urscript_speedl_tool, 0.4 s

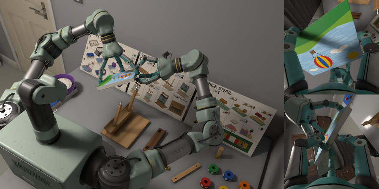R 30 625 763, -91 41 10, 32 83 -46, 43, tips 0 -30 146, 26 15 147, -26 15 147. L -51 657 784, 33 85 -42, 9 41 91, 142, tips 0 77 147, 80 -42 141, -81 -42 140. Camera 1129, 5 70 71, 100 -7 0

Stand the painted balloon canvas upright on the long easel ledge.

speedl(in_tool([0.000, -0.001, 0.030, 0.00, 0.00, 0.00]), a=5) # right
rq_move(177) # right
set_thumb([0.000, 0.000, 0.000]) # right
set_index([0.000, 0.000, 0.000]) # right
set_middle([0.000, 0.000, 0.000]) # right
speedl(in_tool([0.001, 0.001, 0.000, 0.00, 0.00, 0.00]), a=5) # left
rq_move(1) # left
set_thumb([0.000, 0.000, 0.000]) # left
set_index([0.000, 0.000, 0.000]) # left
set_middle([0.000, 0.000, 0.000]) # left
